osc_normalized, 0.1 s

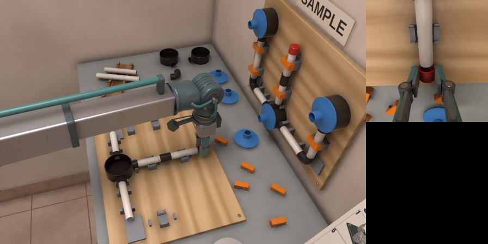R 925 133 894, 0 0 -100, 0 100 0, 24. Base. Camera 682 -455 1662, 20 66 -72, 96 -28 1

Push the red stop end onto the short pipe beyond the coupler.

[-0.008, -0.004, -0.004, 0.000, 0.000, 0.000, 0.73, 0.000, 0.000, 0.000]
